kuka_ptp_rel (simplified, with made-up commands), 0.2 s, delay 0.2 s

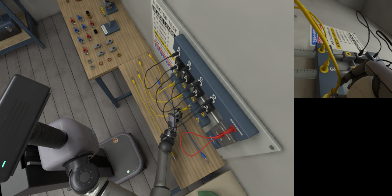R joints 67 56 79 106 -89 38 -66, 560 -53 948, 93 25 -28, 0 74 67, 9, tips 13 24 104, 13 54 106, 5 36 62, -8 34 55. Torso joints 777. Base. Camera 342 -254 1819, 10 38 -92, 89 -44 -8

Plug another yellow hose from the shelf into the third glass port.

PTP_REL {A1 -0.03, A2 -0.26, A3 0.02, A4 -0.12, A5 0.21, A6 0.01, A7 -0.23}
GRIP(1.6)
SET_thumb({thumb_x -1.0, thumb_y 2.0, thumb_z 0.0})
SET_index({index_x 0.0, index_y -2.0, index_z 0.0})
